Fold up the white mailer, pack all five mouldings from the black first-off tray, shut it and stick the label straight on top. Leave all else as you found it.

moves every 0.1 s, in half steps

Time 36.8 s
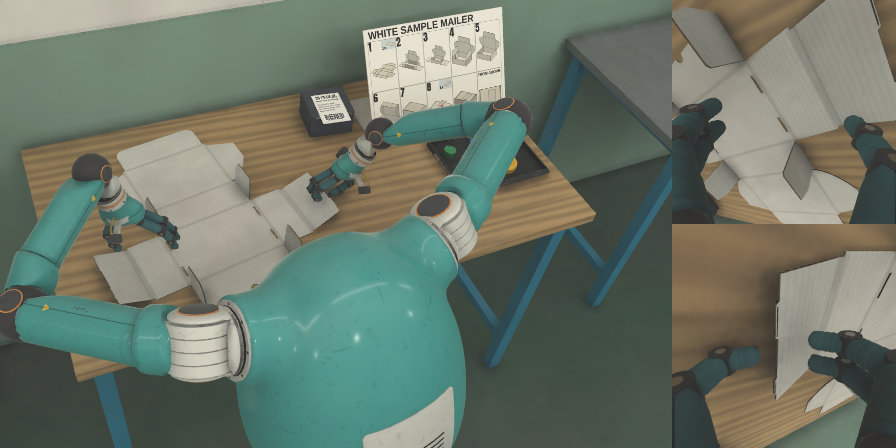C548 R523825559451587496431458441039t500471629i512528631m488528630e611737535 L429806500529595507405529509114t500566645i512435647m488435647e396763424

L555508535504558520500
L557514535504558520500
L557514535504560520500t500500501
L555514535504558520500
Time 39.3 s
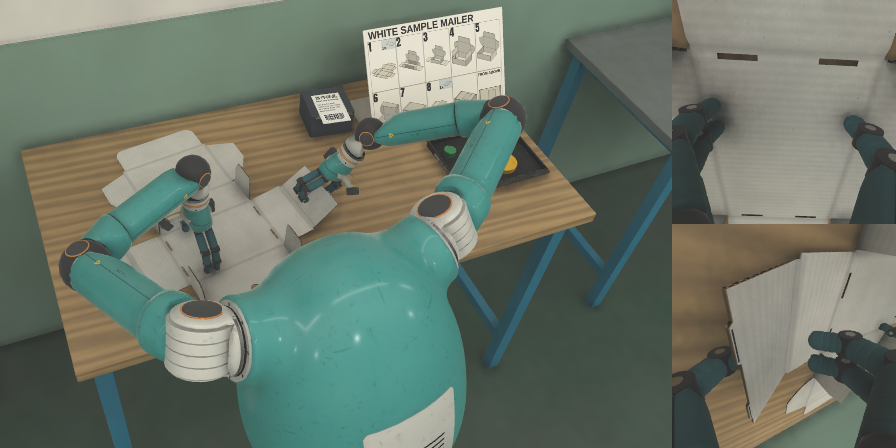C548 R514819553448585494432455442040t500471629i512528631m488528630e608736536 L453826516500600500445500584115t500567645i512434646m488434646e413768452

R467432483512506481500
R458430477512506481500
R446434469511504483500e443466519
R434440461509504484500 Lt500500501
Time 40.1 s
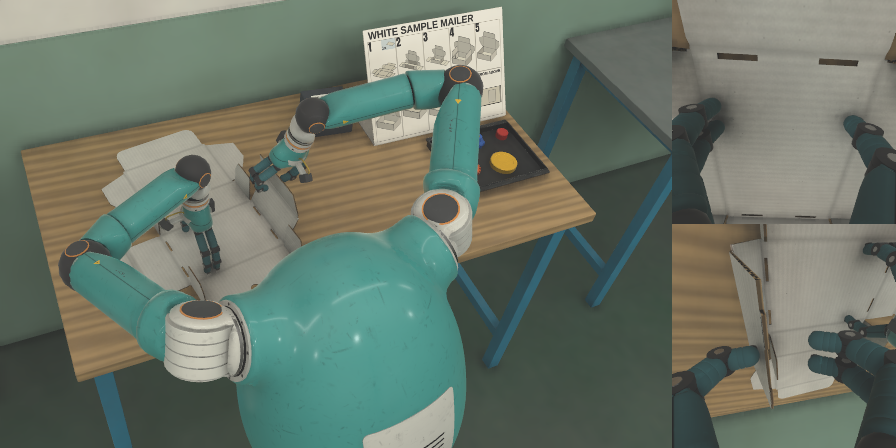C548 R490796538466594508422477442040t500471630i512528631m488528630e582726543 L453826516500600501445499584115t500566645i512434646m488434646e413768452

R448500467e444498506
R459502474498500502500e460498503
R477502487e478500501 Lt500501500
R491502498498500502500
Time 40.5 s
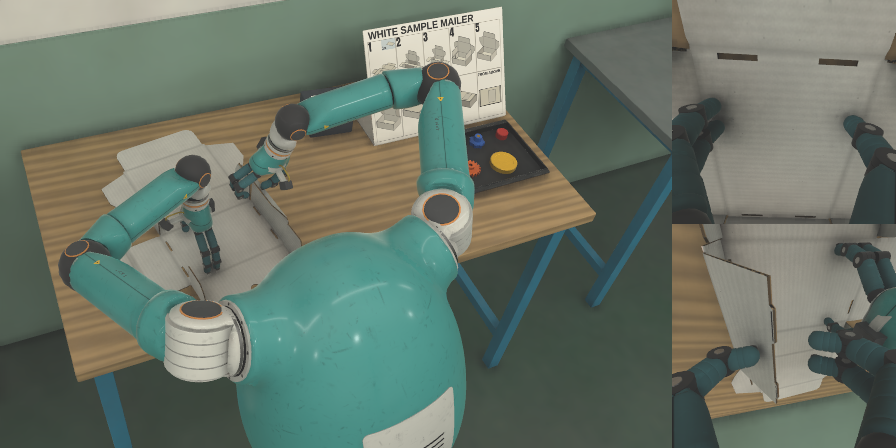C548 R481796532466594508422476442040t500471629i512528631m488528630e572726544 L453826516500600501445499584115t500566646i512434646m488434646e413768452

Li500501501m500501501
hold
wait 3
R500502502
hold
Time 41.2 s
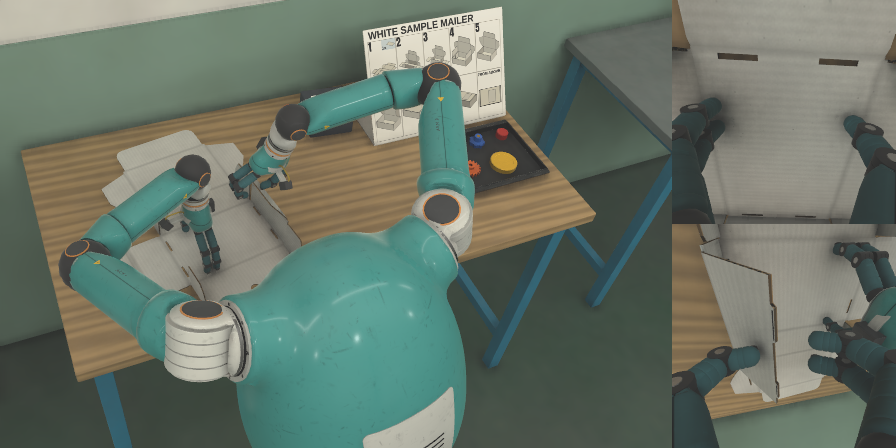C548 R481796533465593507422475442040t500471629i512528631m488528630e573726544 L453826516500600500445500584115t500567646i512435647m488435647e413768452

hold
Li500501500m500501500
hold
R520498514495498507500 Lm500500499
R555494537488494519500t500500501
R582498554483492526500 L500514500
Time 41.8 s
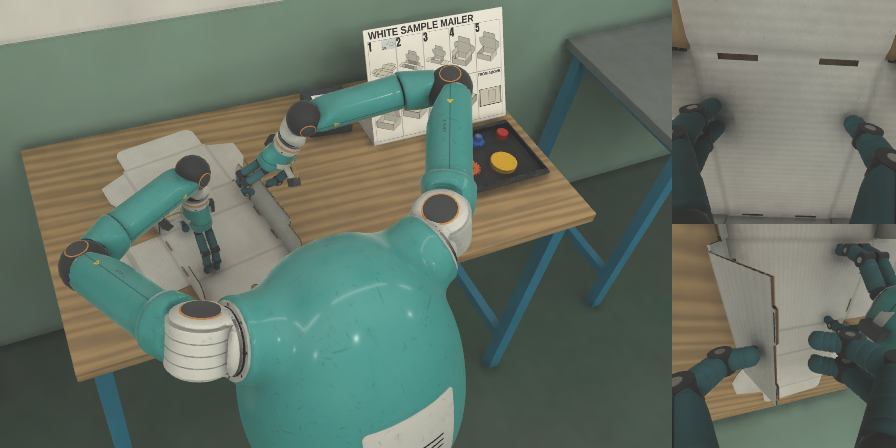C548 R486796536459591503425468442040t500471629i512528631m488528630e583727543 L453826516500600501445500584115t500567645i512435647m488435646e413768452

R591506558482490529500
R582514554483492524500
R572520550488494519500
R551500526493496514500t500500499 L500506500
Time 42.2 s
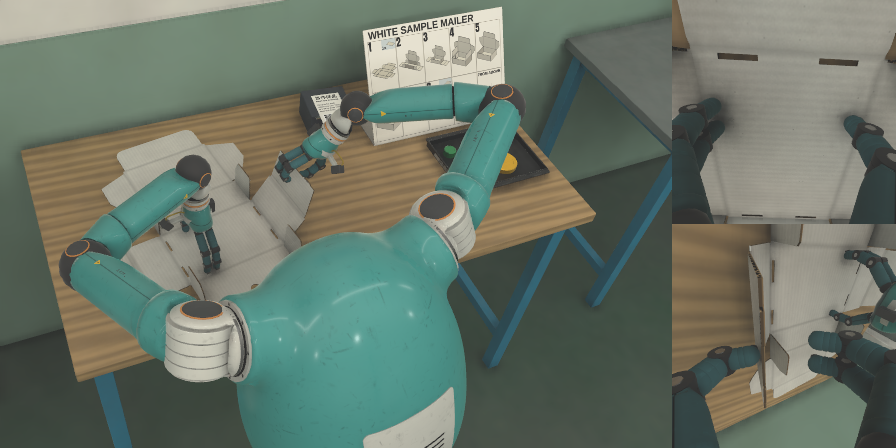C548 R505798547444582490436449443040t500471630i512528631m488528630e608731536 L453826516500600500445499584115t500567645i512434647m488435646e413768452

R520460489499496504500 L500492500
R501440449503496497500 L488482509
R498452418507496494500 L469480525i500499499
R494484407511496493500e497476497 L455490539t500499500i500499500
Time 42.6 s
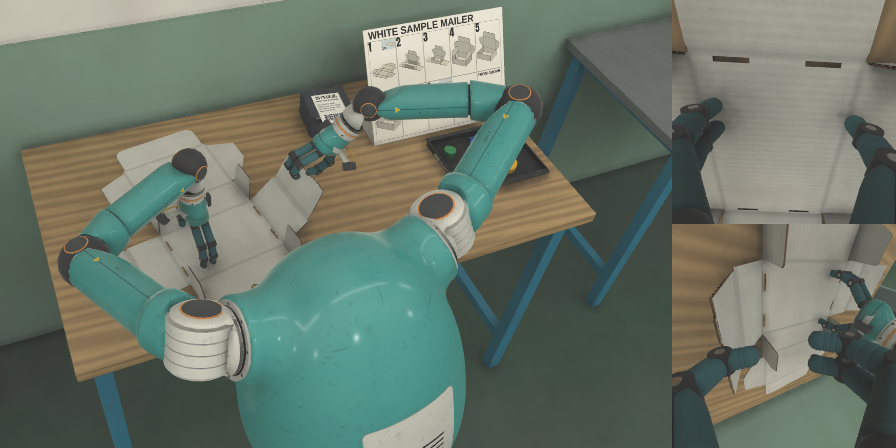C548 R507789538443582490438450440040t500471629i512528631m488528630e613726532 L450823518500600500445500584115t500567645i512435647m488435646e413766453

R482514410511496493500 L447498549
R469536415509496494500 L445504555
R463548418508496492500 L449512556
R468544429509496494500 L462512543
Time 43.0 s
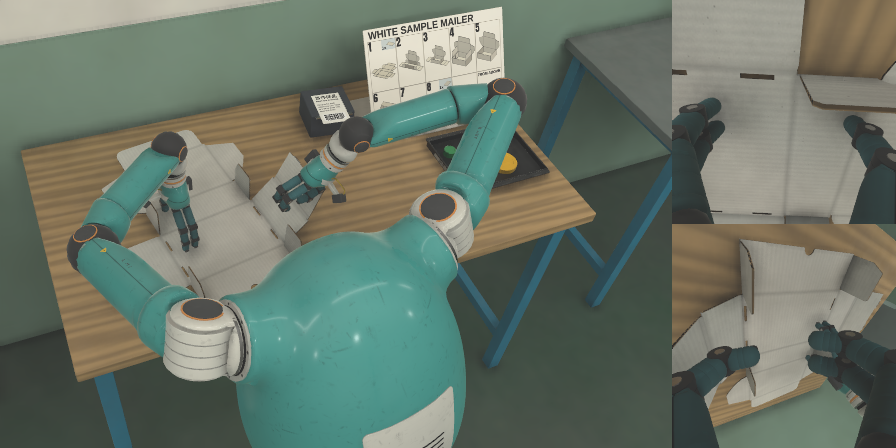C548 R501795519448585495437458434040t500471629i512528631m488528630e603727537 L438824530501600499445501584115t500566646i512434647m488435646e417764458

R476532448507496496500e445538529 L482512520
R483526459505496497500e462578523 L497510505
R484524463503498497500e469624515 L502512500
R480522465503498497500e462644506 L500512500
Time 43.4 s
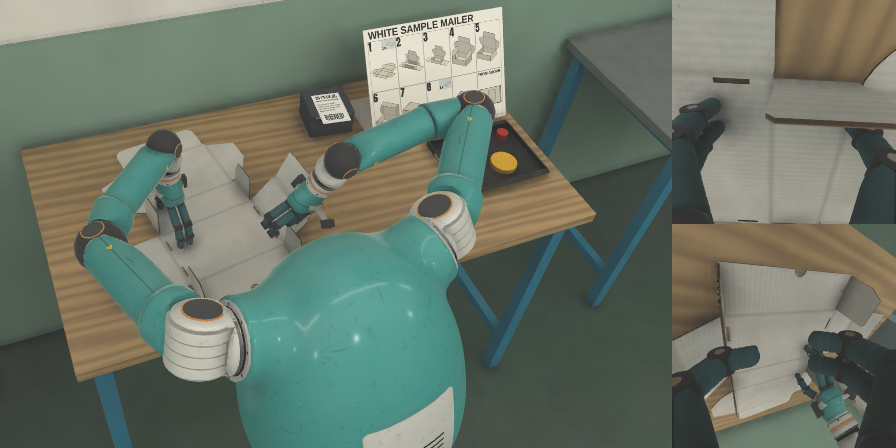C548 R497801508450587497438463431040t500471629i512528631m488528630e593744543 L436826532500600500445500584115t500566645i512434647m488435646e419764459

R463518463505498497500e429652495 L500512500
R441514456507498496500e390648485 L500516498
R427510449509498496500e364626471 L500516498
R420512444511496493500e356598458 Lt500501500
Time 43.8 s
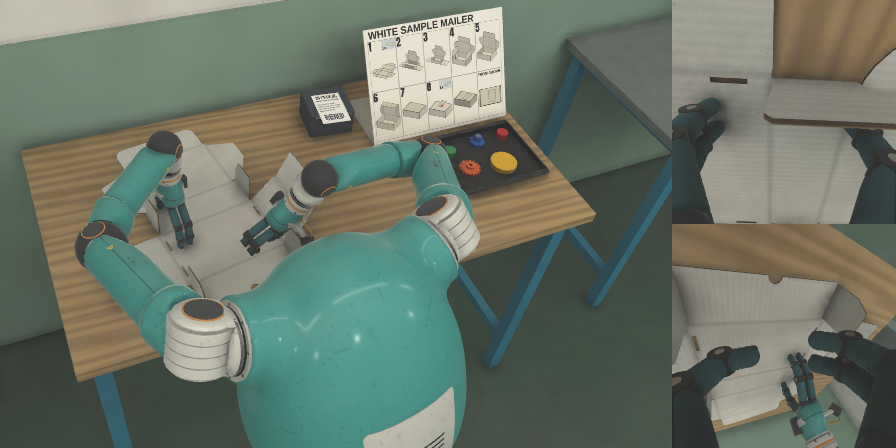C548 R486804499453588501438468428040t500471629i512528631m488528630e572775539 L436826532500600500445499584115t500566645i512434647m488435646e419764459

R417512441513496493500e358568450 Li500501500
R415514441513496495500e367542447
R415516441511494495500e382522448
R416522443509494494500
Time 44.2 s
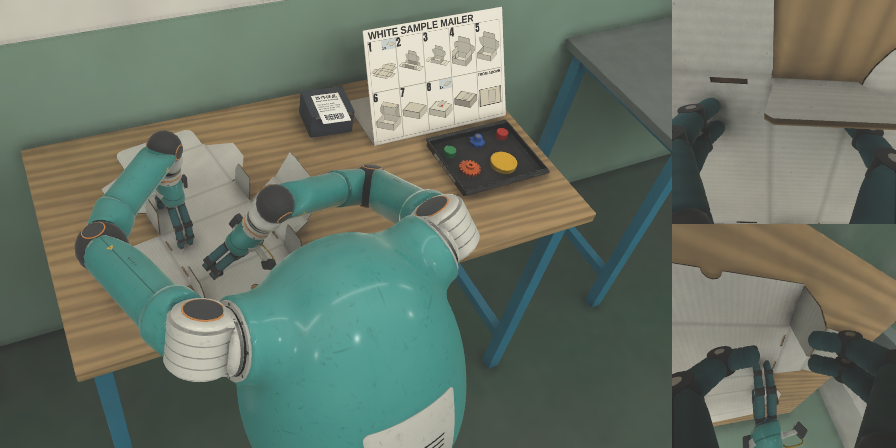C548 R467807486457590507440477424040t500471629i512528631m488528630e543785528 L436826532500600501445499584115t500566645i512434646m488435646e419764459

R436518459507496496500 Lt500501500m500500501
R469510482
R493502497
R500500502500500500500 Lt500502500i500502501
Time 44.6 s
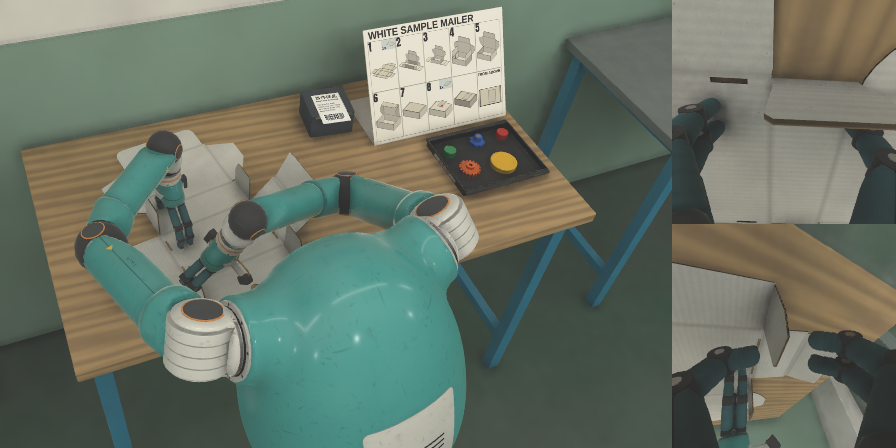C548 R459810480459591509440481422040t500471629i512528631m488528630e533785523 L436826532500600501445500584115t500566645i512434646m488435646e419764459

Li500501500
hold
R498506502500508500500t500505500i500495500m500495500e500524482 Lm500499500
R494516501500522500500e497560449
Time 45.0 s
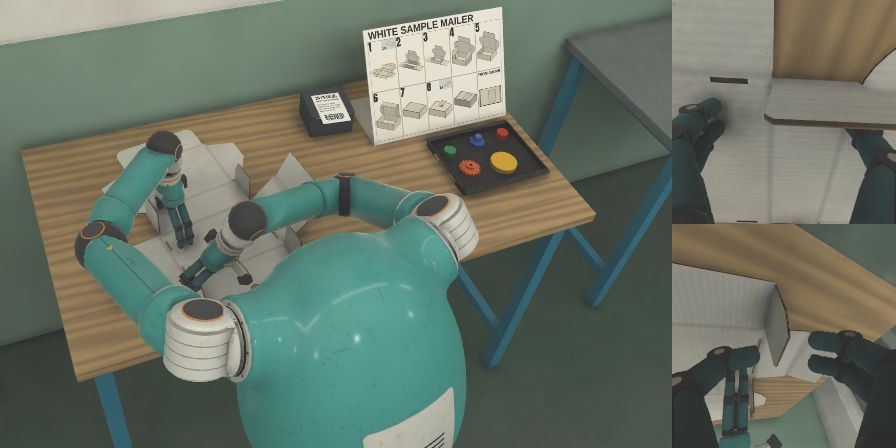C548 R459810480459591510438481423038t500472629i512527631m488527630e533787521 L436826532500600501445500584114t500566646i512435646m488435647e419764459

R494522499500532500500i500495500m500495500e496576425
R494524501500534500500t500503500i500495500m500495500e497572421 Li500499500
R495528503500528502500i500495500m500495500e501552440
R495532505t500502500i500495500m500495500e508530472
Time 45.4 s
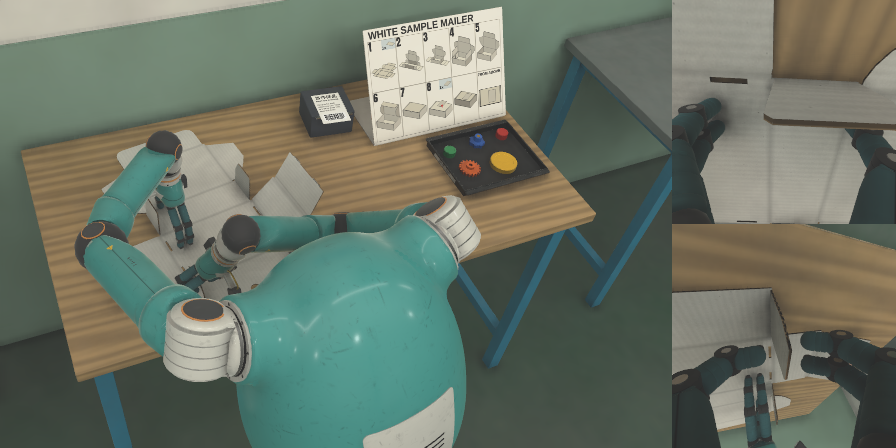C548 R458816480463591519423481439027t500476629i512521631m488521630e532801506 L436826532500600501445500584115t500567646i512434646m488435647e419764459

R495528507t500503500i500495500m500495500
R497520505t500504500i500495500m500495500
R498512502t500504500i500495500m500495500 Li500501500
Rt500504500i500495500m500495500
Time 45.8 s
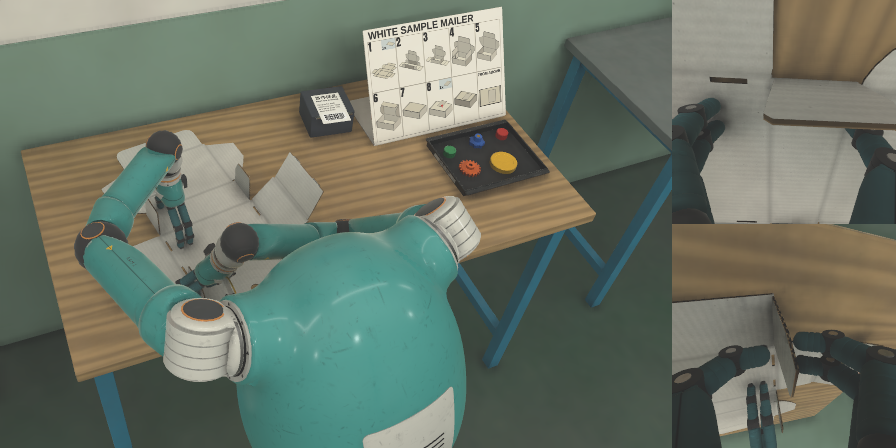C548 R458820481462591520422481440018t500480630i512515631m488515630e534804505 L436826532500600501445500584115t500567646i512434646m488435647e419764459

Rt500504500i500495500m500495500 Lm500499501
Rt500504500i500495500m500495500
Rt500504500i500495500m500495500
Rt500504500i500495500m500495500 Lm500499500
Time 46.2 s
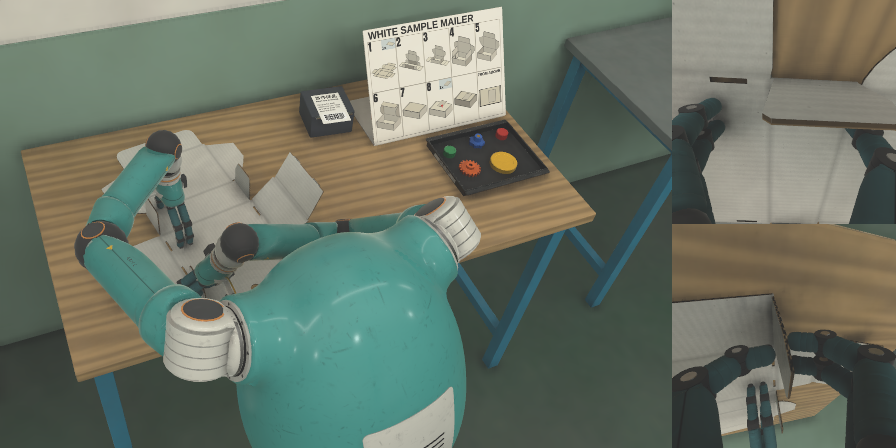C548 R457820481462591520422481440008t500485630i512509631m488510630e534803505 L436826533500600500445500584115t500567646i512435646m488435647e419764459

Rt500505500i500495500m500495500
Rt500505500i500496500m500496500
Rt500505500
Rt500501498i500498499m500499499
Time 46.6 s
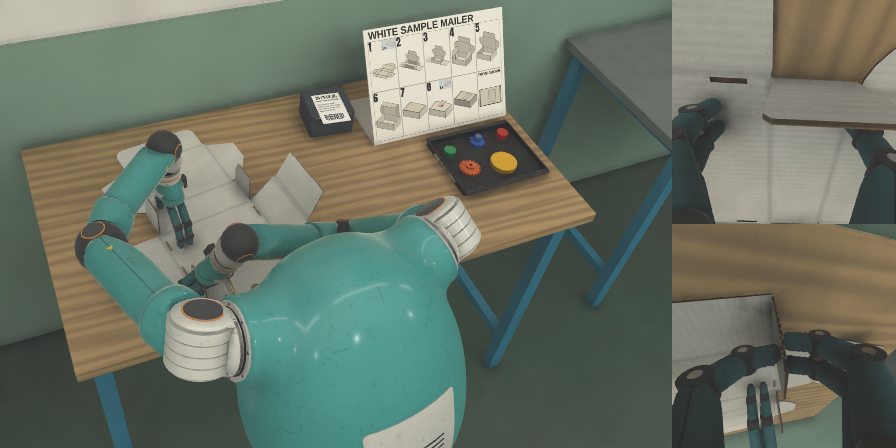C548 R458820481462591520422481440000t500489630i512506631m488506631e534803505 L436826532500600500445500584115t500567646i512435646m488435647e419764459

Rt500504496i500495497m500496497
Rt500507494i500493495m500493495 Lm500499499
Rt500508494i500493495
R499498504498500498500t500509495i500492496m500493497
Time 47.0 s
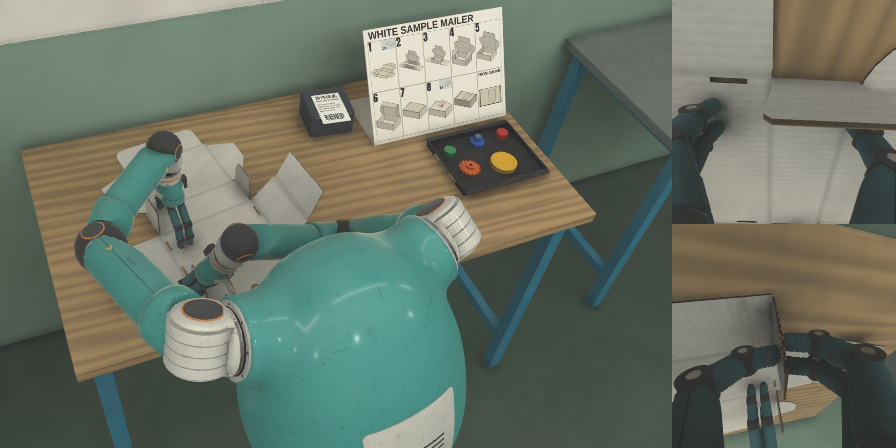C548 R458820481463591520422481440000t500489629i512505630m488505630e534804505 L436826532500600501445499584115t500567645i512435646m488435646e419764459

R494492510495500495500
R489486515490500494500
R484484522486500493500i500493496m500494496
R480484531483500489500 Li500499501
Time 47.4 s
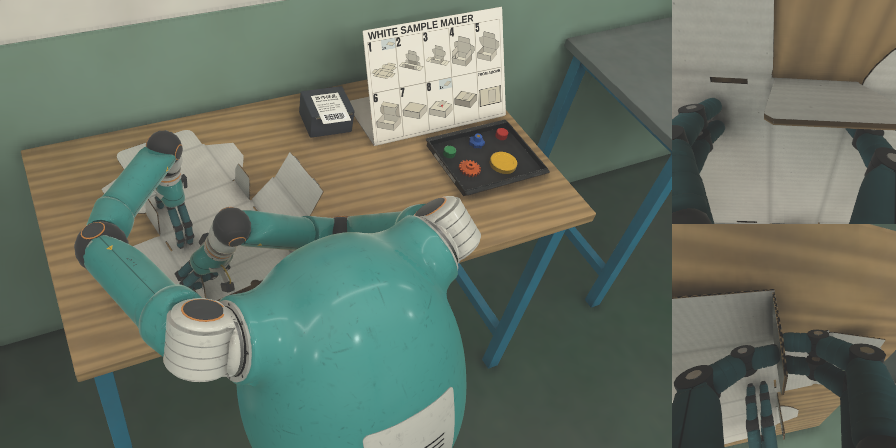C548 R456818484468594512421480442000t500489630i512505630m488505631e532802506 L436826532500600501446500584116t500567645i512435646m488435646e419764459

R477484536483500489500
R474488541483500489500
R473494545481500488500 Lt500499500
R473500545481500488500e483470516 Lm500501500
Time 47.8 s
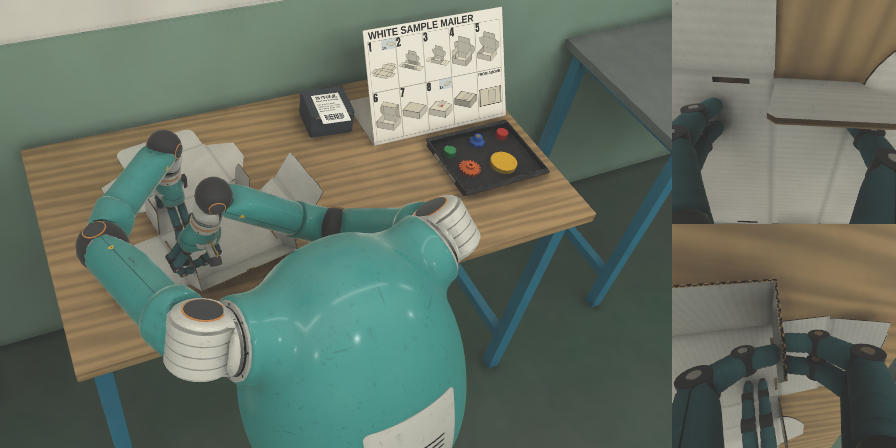C548 R451815491477597498419480445000t500489630i512505629m488504631e528797508 L436826532500600500446500584117t500568645i512435647m488434646e420764460

R475508543481500488500e487464525
R481510533486500493500e493470524 Lt500498501i500498500
R490508521
L501516496t500497501
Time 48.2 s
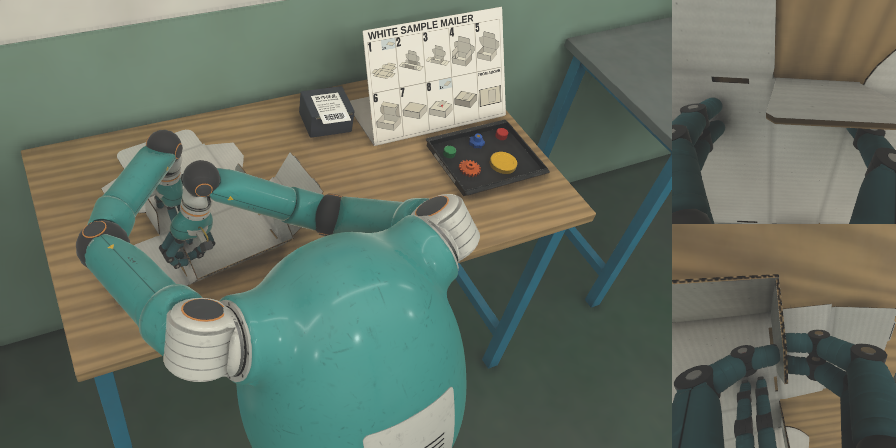C548 R448816495482598490418479447000t500489630i512505629m488505631e525791511 L436826533500600500446500584116t500568645i512435647m488435646e420764460

R499504506500500500500
Rt500509494i500494498m500493495
Li500498499
R502502502505500503500t500505497i500497499m500496497 Lt500496501
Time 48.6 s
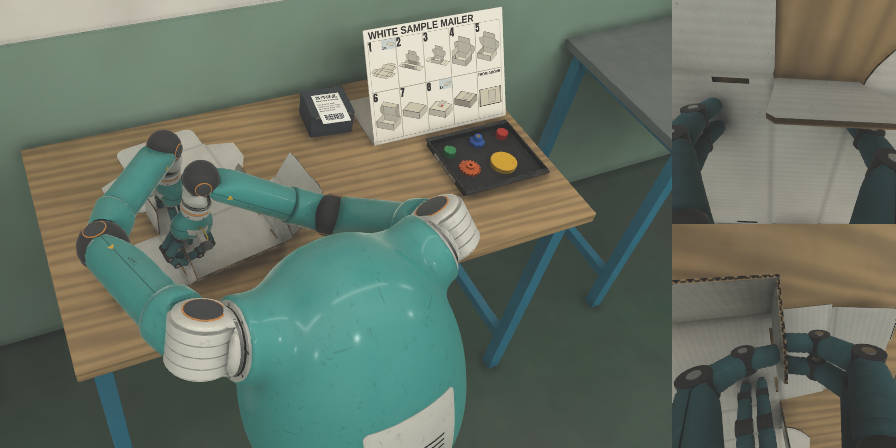C548 R448816495482598490418480447000t500489630i512505629m488505631e525791511 L436826533500600500446500584116t500568645i512435647m488435646e420764460

R508498492510500506500t500500501i500499500m500499500
R513498483512498508500t500498500i500501500m500502500
R514500479514498509500t500497500i500502500m500503500 L501516496t500496501i500498500
R513498483510500506500t500496500i500504500m500504500 Lt500495501m500500501
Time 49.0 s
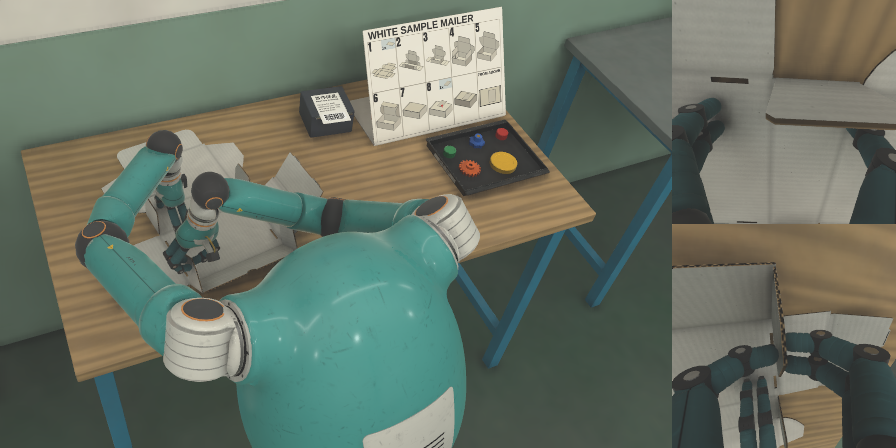C548 R451815491476597499419480444003t500486630i512507630m488507631e528794511 L436826533500600500446500584116t500568645i512434646m488434646e420764460

R508492490505500503500t500492500i500509500m500511500 Li500498500
R505478493t500486500i500516500m500516499
R505458493t500481502i500523502m500522501
R511454493503488497500t500481509i500527514m500527513e486470520 Lt500495502i500501501
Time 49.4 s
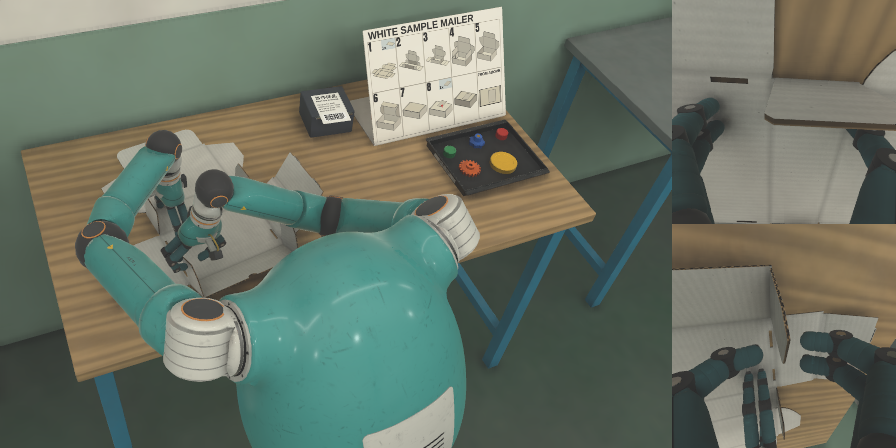C548 R452809490476597500420480443038t500470631i512525632m488525632e526792511 L436826533500600500446500584117t500567645i512433646m488434646e419764459

R520468496509466494500t500475515i500528516m500528516e496446548
R526482498514450491500t500475512i500525512m500526512e506428564 Li500502500
R529484500516446490500t500484506e508416564
R528484498514446491500e507410558
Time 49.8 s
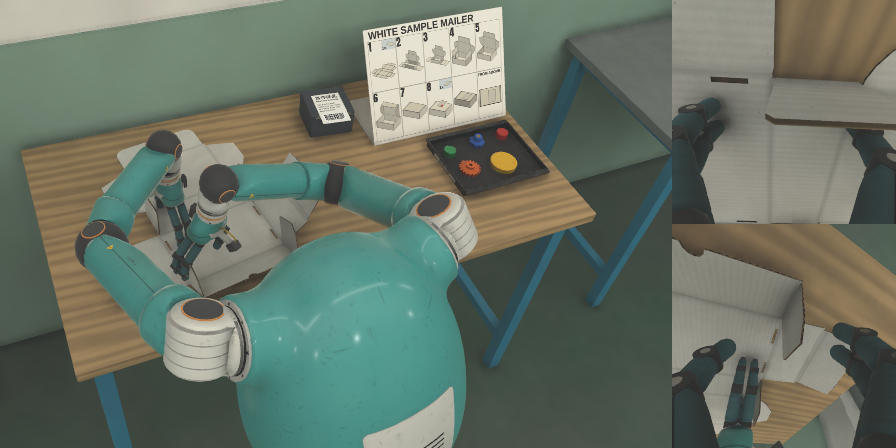C548 R458804489481598504445492417092t500444646i512554647m488554647e527778523 L436826533500600501446500584116t500567646i512434646m488434647e419764459

R526484498514446491500i500503500m500503500e507406550 Lt500494501
R527490502514446491500e506422536
R526496507514446491500t500499500e508436527
R526506508514446491500t500499500e509448521
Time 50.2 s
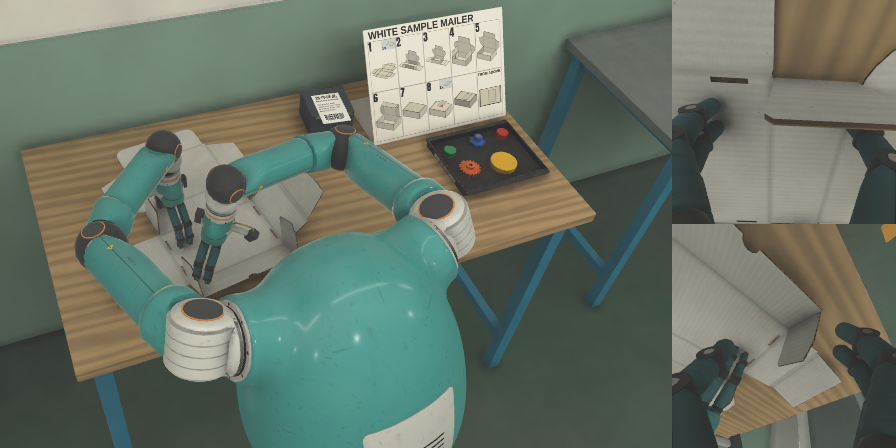C548 R464802490485599509483506402094t500444645i512555647m488555647e528761532 L436826533500600501446500584116t500567645i512434646m488434647e419764459

R525512511514446491500e511466514
R525516513516446490500
R523518513516446490500
R523518513514446491500 Li500501501m500501501
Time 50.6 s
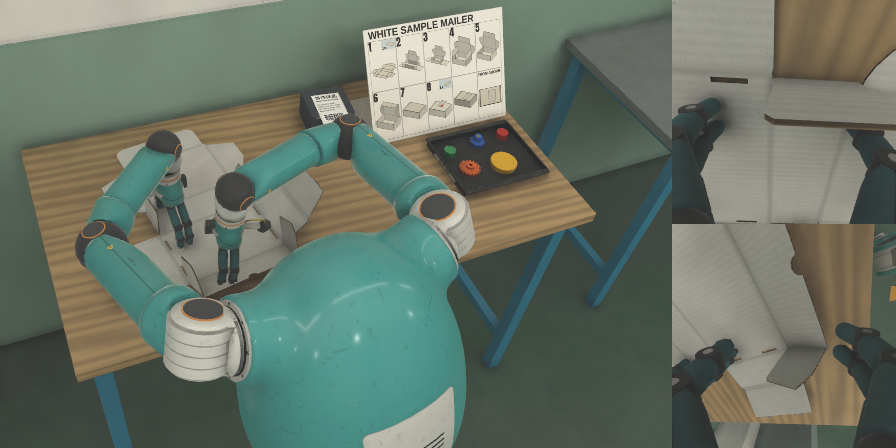C548 R469806492488598515525518405095t500443645i512555647m488555647e531755534 L436826533500600501446500584116t500567645i512434646m488434647e419764459

R523518513515446493500
R521530512513454493500 Lt500494502
R514552507509470494500
R507552505505486497500 Lm500502500
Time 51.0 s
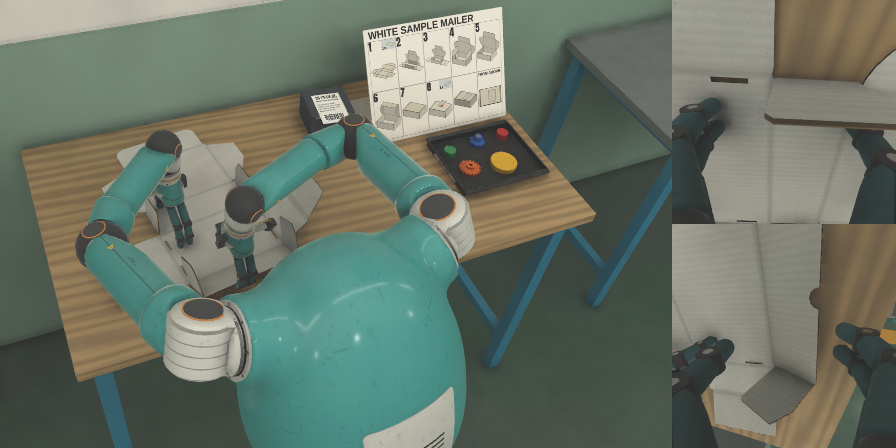C548 R473814494487597520552523418095t500443645i512555647m488555647e534756536 L436826533500600500446500584116t500567646i512434647m488434647e420764459

R502528502502494500500
Lt500493501
hold
hold
R495522505500502500500 Li500501500
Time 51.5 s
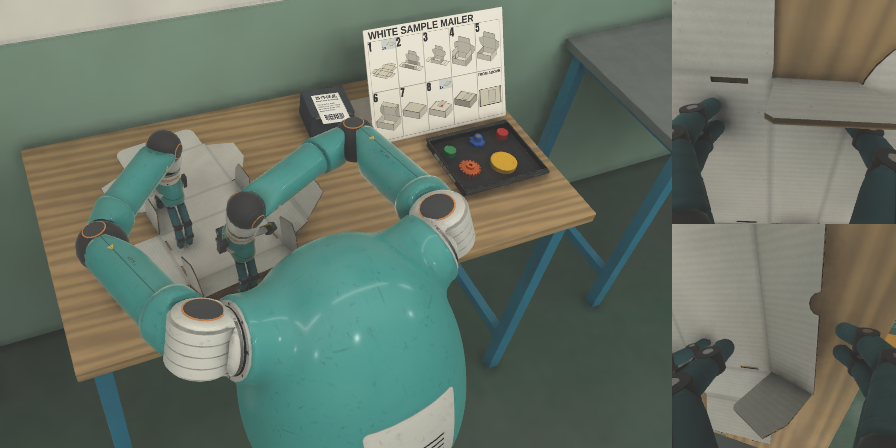C548 R474816495487597520553524419095t500443645i512555647m488555647e534758536 L436826533500600500446500584115t500567645i512434647m488434647e420764460

R490542512
R487532517
R486510521 Lt500493502
R484490522493500497500
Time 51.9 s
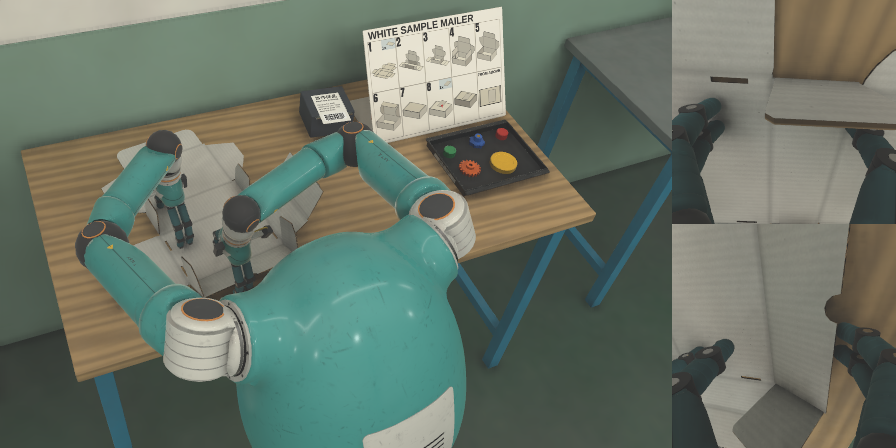C548 R471822498487597520553524418095t500443645i512555647m488555647e535761535 L436826533500600500446500584115t500567645i512434646m488434646e419764460

R484480522486500493500
R485480524483500489500
R485482524483502489500
R483484526483502489500
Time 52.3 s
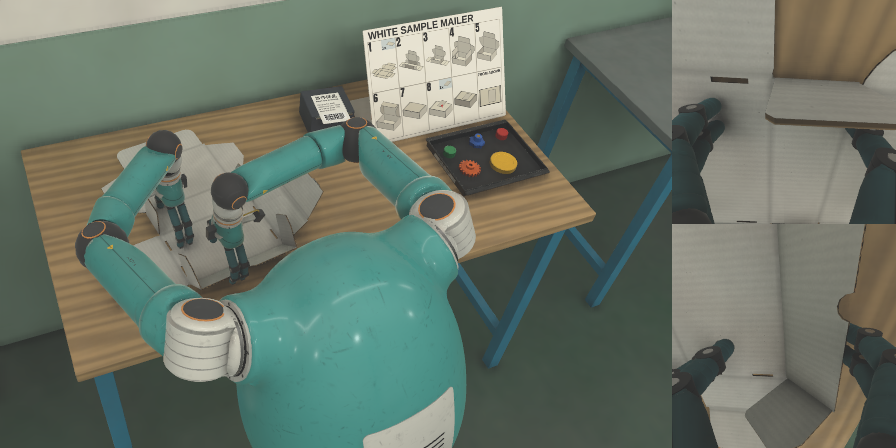C548 R468818502494599509553511416097t500443645i512557646m488557646e536758536 L436826533500600500446500584115t500567645i512434646m488434646e419764459

R482486529483500489500i500498500m500498500
R480490531481500490500m500497500
R478494531481500490500i500496501
R479498533483500489500m500495501
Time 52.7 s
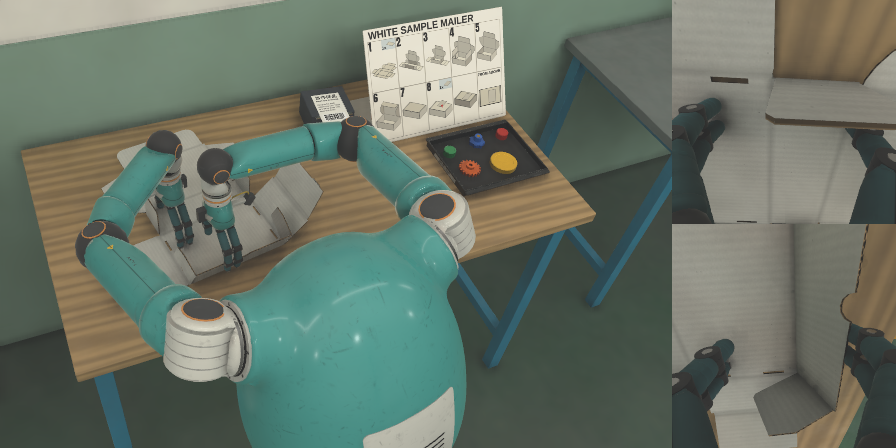C548 R465816508502600495554495416098t500443645i512558646m488558646e534757536 L436826533500600500446500584115t500567645i512435646m488435646e419764459

R480502531485500489500i500495501
R488516519488500492500m500494501
R497530507492500493500i500494501
R502536502493500495500m500494501 Li500501501
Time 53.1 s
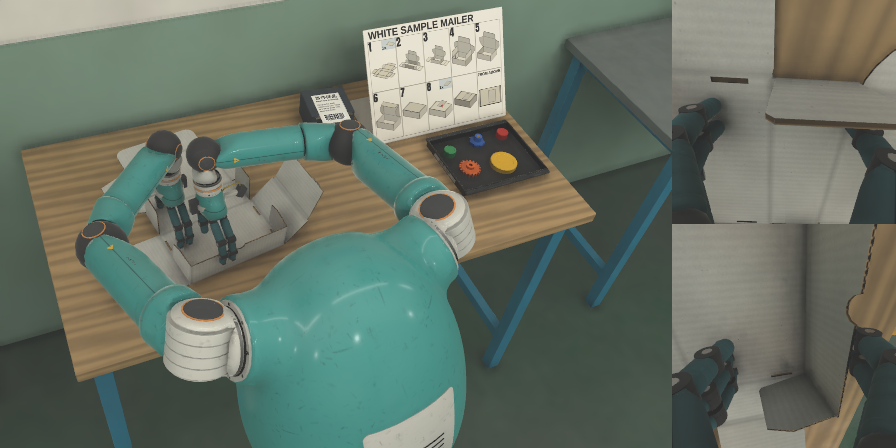C548 R463818511509599486553483417096t500443645i512556646m488556646e531759534 L436826533500600500446500584115t500567645i512435646m488435646e419764459

R504534501493500495500
R503534503i500495501
R501530504
R497522505
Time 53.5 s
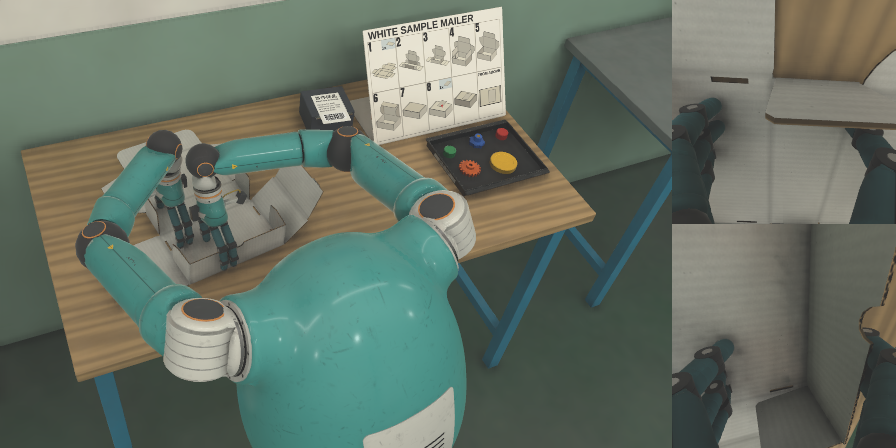C548 R464824511511598482553479418094t500443645i512555647m488554647e531762533 L436826533500600500446500584115t500567645i512435647m488435647e420764460

R495518507 L501514496
L500504498
Ri500498500 L497490503
Rt500496500m500498500 L492470510m500499500
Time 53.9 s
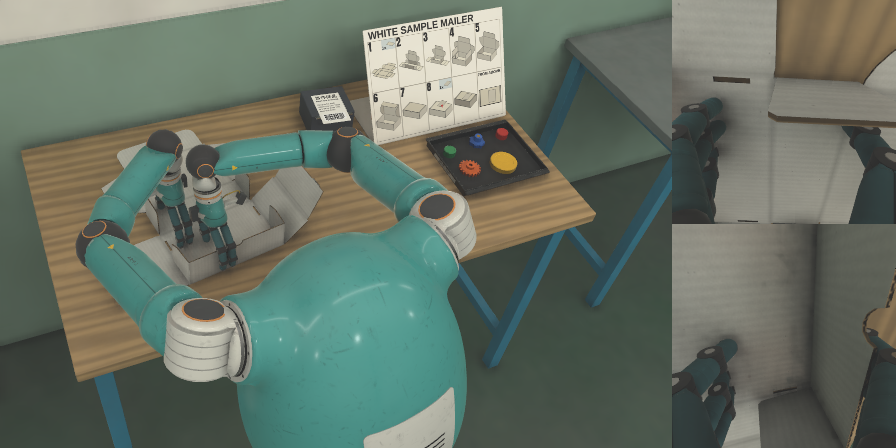C548 R463824512510598484553481417090t500447645i512554647m488554647e531762533 L436825533500600500446500584110t500562647i512435647m488436647e420764460

Ri500499500m500499500 L489456515t500501500i500499500
Rt500494500 L492470512t500505499i500499499
Rt500494501m500500501 Lt500506499
Rt500493501i500500501 Lt500504499
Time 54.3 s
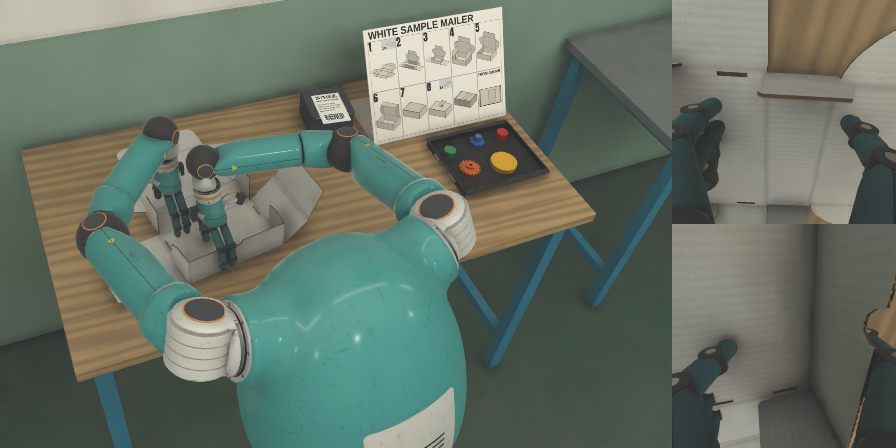C548 R463824512510598484553481417090t500446645i512553647m488554647e531762533 L435819535500600500445500584113t500565646i512435647m488435647e420760461

Ri500501500m500500501
Rt500492500
Rt500491499
Rm500499500 L498504500
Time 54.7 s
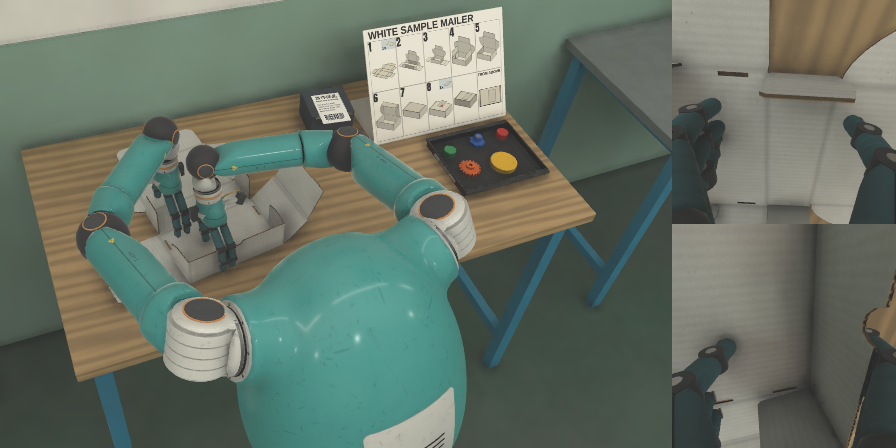C548 R463824512509598484553482417093t500445646i512555647m488555647e531762533 L435819534500600500445500584115t500566646i512434646m488435647e420760461

Rt500492499
Rm500499499 L498504502
Rt500493499i500501500
hold
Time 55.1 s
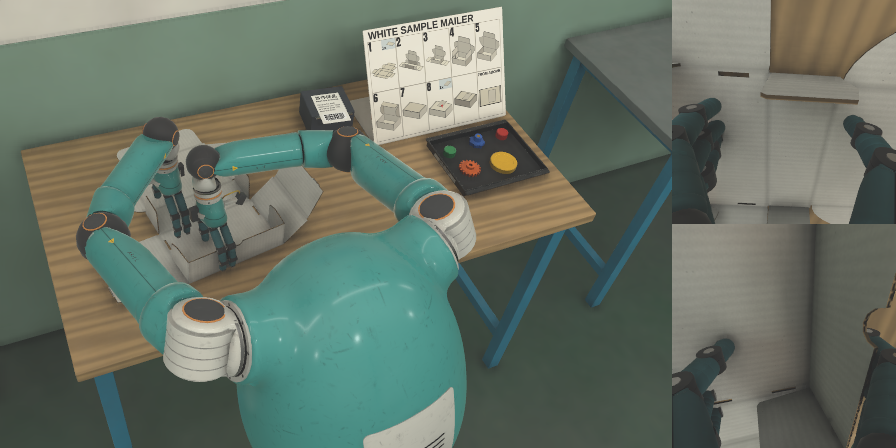C548 R463824512509598485553482417095t500443646i512556647m488555646e531762533 L435819535500600500445500584115t500566646i512434646m488435647e420760461

hold
hold
Ri500499500 L494492501501492487500t500491500i500509500m500508500
Rm500500501 L492480500503484475500t500487500i500513500m500511500
L490478500502480471500i500512500m500511500
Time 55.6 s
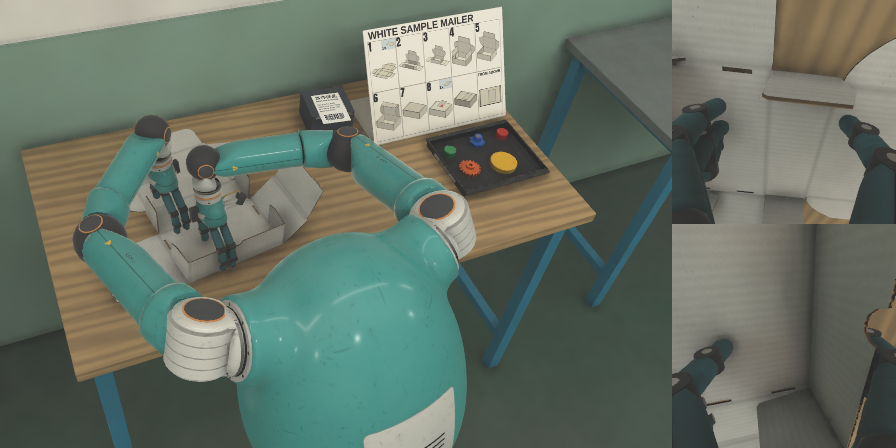C548 R463824512509598485553482417096t500442645i512556646m488555646e531762533 L434817534509600501441505580101t500559646i512442646m488441647e418760460

Rt500495500 L492478502502480471500i500512500m500511500
Rt500496500i500499501 L492478502502478471500t500496500i500513498m500511500
L492478500502480471500t500496500i500512494m500511497
Ri500498501 L492478500504480470500t500494500i500513488m500511492
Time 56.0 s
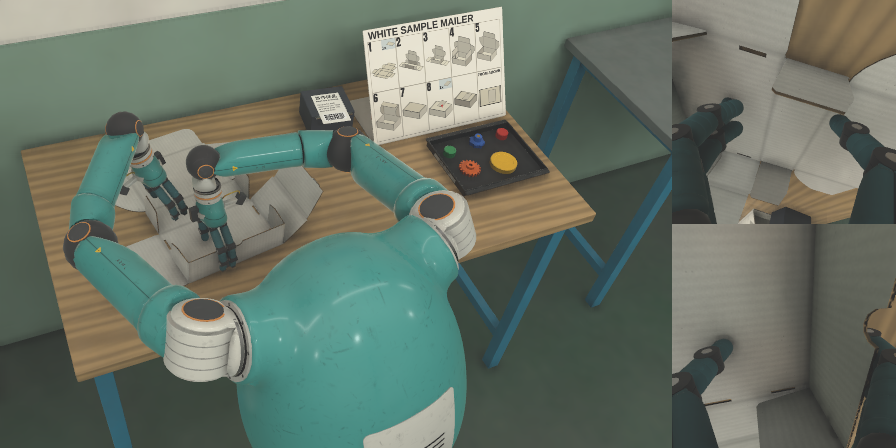C548 R463824512509598485553482417097t500442645i512557647m488556647e531762533 L433812534530595506432518571079t500552646i512457644m488454646e415761456

Rt500498500i500499500m500499500 L490478500504480470500t500492498i500505493m500512486
Rt500504500i500496500m500497500 L492480500502480471500t500491495i500504493m500505493
Rt500508501i500494501m500494501 L492480500502480471500t500491491i500503495m500504493
L486482501502480471500t500491489
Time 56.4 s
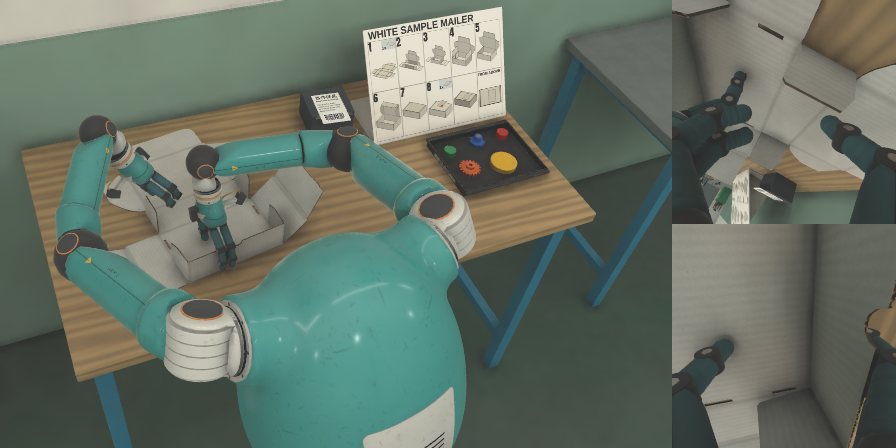C548 R463825512509598485553482417094t500444645i512555647m488555647e531762533 L432806534549586514427532560059t500541641i512466634m488465635e412763452

Rt500506501 L480486500502480471500t500495494
Rt500504501i500499500m500499500 L478488501504480470500t500497495
Rt500502501 L476490501504480470500t500498496
Rt500502500i500501499m500501499 L476488501502480471500t500499501i500502499m500502499
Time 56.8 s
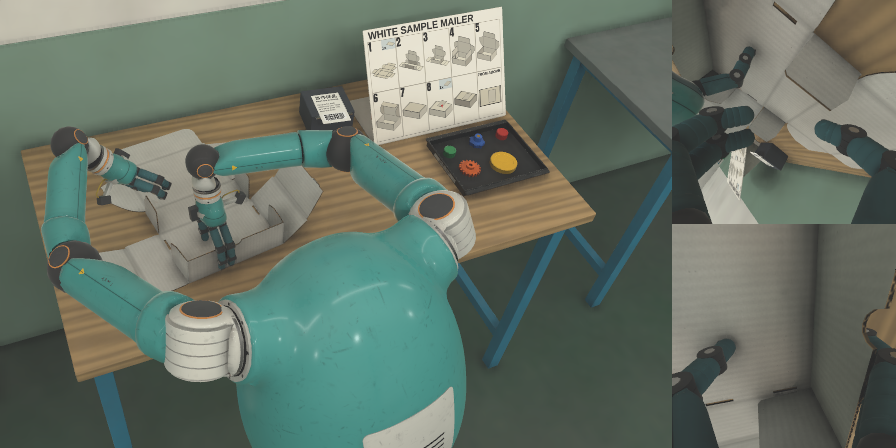C548 R462824512509598484553482417091t500444646i512553647m488553647e531762533 L428803534564573524427547550051t500535633i512467632m488467632e410766448

Rt500501500i500501500m500501500 L480490500502480471500t500501502i500499500m500500499
Rm500501500 L485494507504480470500t500499500i500501500m500501500
Ri500501500m500501500 L489500515504478470500t500499497i500499500m500499500
R504514499t500500501 L495502522502480471500
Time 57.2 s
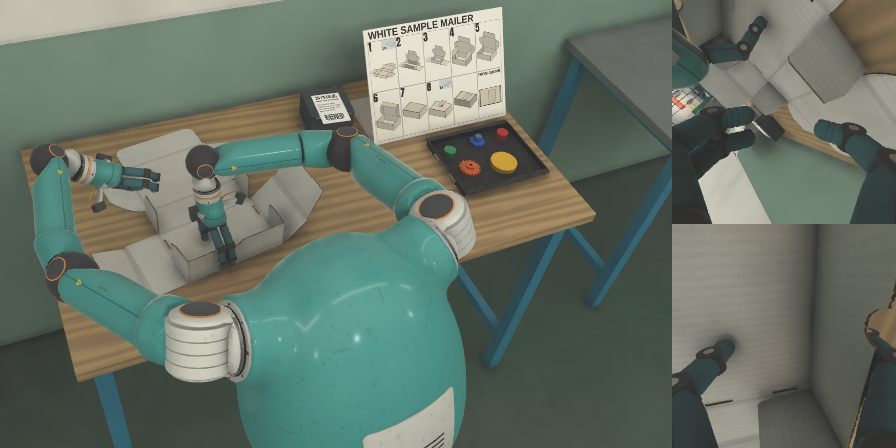C548 R462825512509598485553482417094t500444645i512555647m488555647e531762533 L424800536574557536432562540050t500534633i512468632m488467632e409770445

L497506525502480471500i500499500
L499506525502480473500
L499508523502480473500
L497506525504480470500
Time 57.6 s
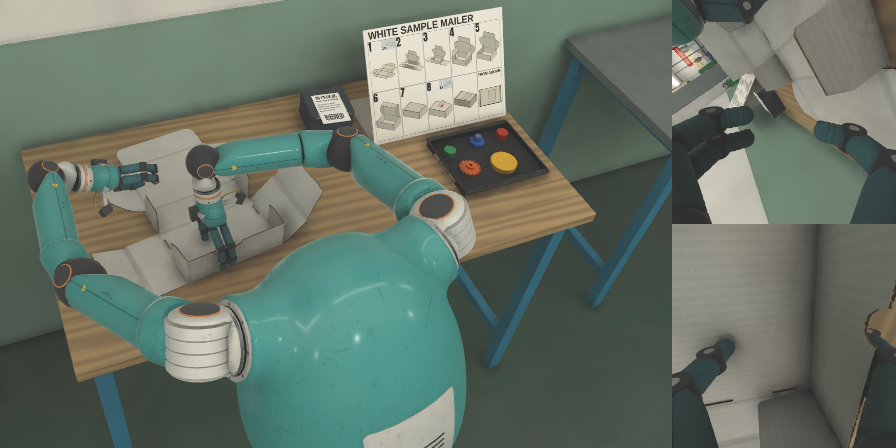C548 R462825512509598485553482417094t500444646i512556646m488555646e531762533 L424801541578540548442575532050t500534631i512467632m488467632e412774446

L499510523504480472500
L506538507502486481500
L510560492500492490500
L508546490
